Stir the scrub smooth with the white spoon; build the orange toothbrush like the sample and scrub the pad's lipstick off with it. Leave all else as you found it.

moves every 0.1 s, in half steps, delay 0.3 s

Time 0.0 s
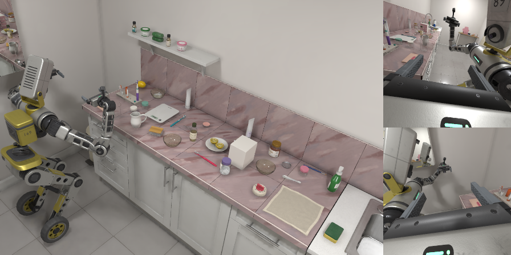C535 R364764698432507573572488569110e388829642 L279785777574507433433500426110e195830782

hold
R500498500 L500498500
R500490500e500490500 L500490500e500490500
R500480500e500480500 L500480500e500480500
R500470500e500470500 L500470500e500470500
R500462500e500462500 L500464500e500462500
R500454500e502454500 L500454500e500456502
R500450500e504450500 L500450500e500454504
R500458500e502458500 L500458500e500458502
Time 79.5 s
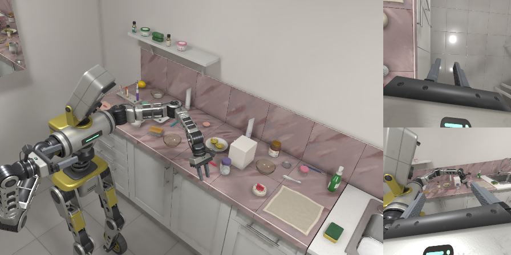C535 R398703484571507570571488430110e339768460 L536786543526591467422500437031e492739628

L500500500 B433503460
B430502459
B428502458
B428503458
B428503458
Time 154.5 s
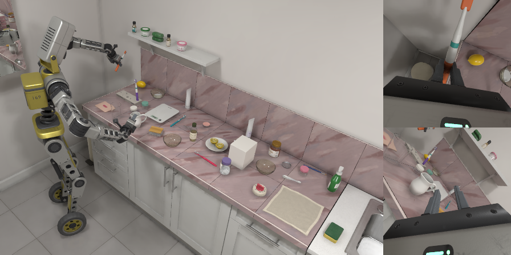C535 R434791678520500598542410491034e378750584 L380789862529582550587499450016e296730817

L504498498 B500500437
L502498498 B500500431
B500500427
B500500425
B500500427
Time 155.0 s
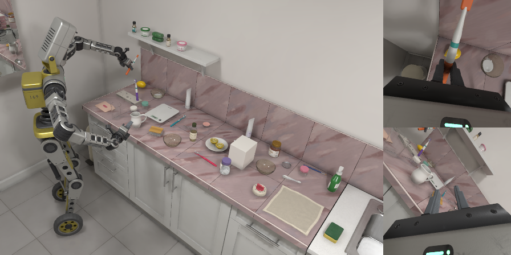C535 R429791652538500593539410483034e354750570 L412789844538582543576499434016e324730814

B500500431
R500500500 B500500438
B500500447
B500500458
R500500502 L498500502 B500500470
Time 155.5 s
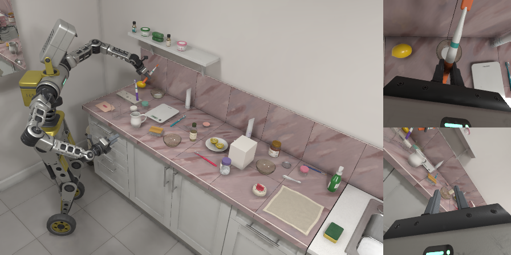C535 R414791618561500579534410473034e321750560 L449789808548582532555500417016e356730803

B500500484
R502500504 L498500504
hold
hold
hold
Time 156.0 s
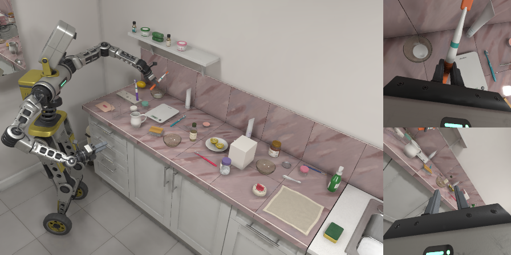C535 R405791605570500571530410469034e308750559 L462789789552582526545500411016e366730798

hold
L500502502490494499500
L500504504480488499500
L498506508474484500500
L498508508472482498500
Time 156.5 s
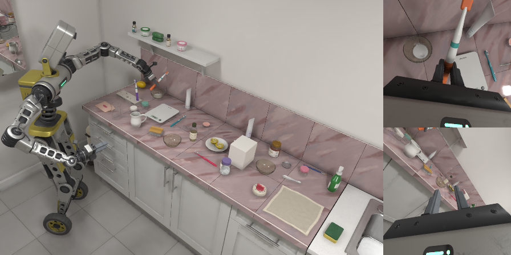C535 R406791606570499571530410470034e308750559 L461789790552582525545499411016e366731798

L500508508470480498500
L500508508468480498500
L500508506468480498500
L500506508468480498500
L500506508468482498500
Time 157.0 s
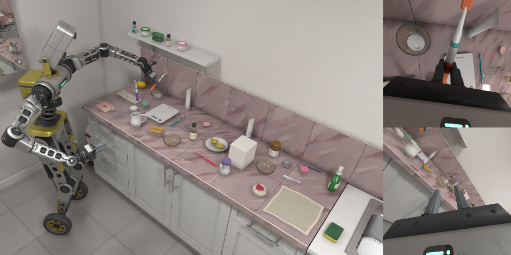C535 R406791606570499571530410470034e308750559 L462791792550586511559476423016e364734800

L502504506470482498500
L500506506470480498500
L500504508468480498500
L500504508468482498500
L502504508468482498500
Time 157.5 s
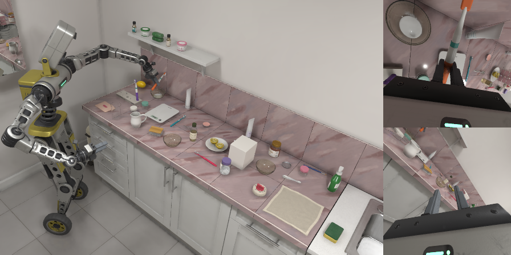C535 R406791606570500571530410470034e308750559 L462793793551586495570455445016e362737802

L502506508470480498500
L502504506470480498500
L502504506468480498500
L500504508468480498500
L501504510468482498500
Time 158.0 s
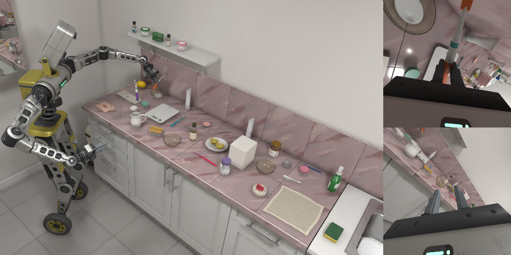C535 R406791606570500571530410470034e308750559 L462794796555581480577441475016e360741804

L503502510468482498500
L504502508470480498500
L502502508470480498500
L502504508468480498500
L503504510468480498500
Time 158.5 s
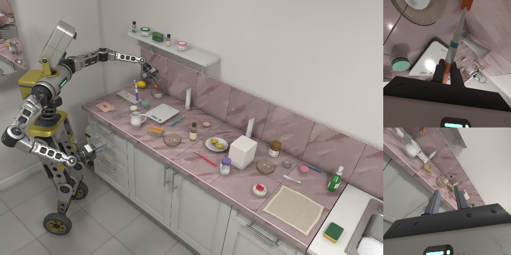C535 R406791606570500571530410470034e308750559 L463795798561572467578437508016e358746805

L503506510470482498500
L503512510472484498500
L502532506480488499500
L500550502
L500538500498498500500
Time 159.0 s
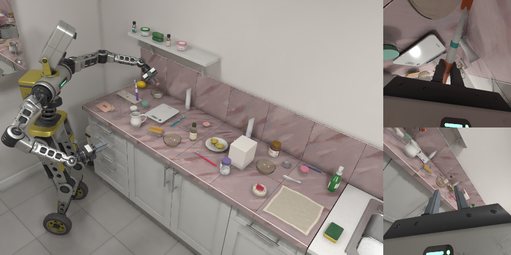C535 R406791606570499571530410470034e308750559 L464796800569560459572443539016e357750806

L500514500
hold
hold
hold
L500520500
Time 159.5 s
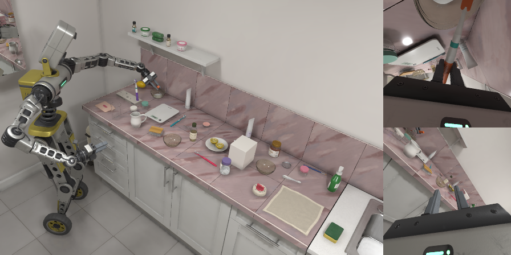C535 R406791606570500571530410470034e308750559 L464804801571557458570446546016e357754805

L500540500
L500550500
L498544502
L498534502
L500524500
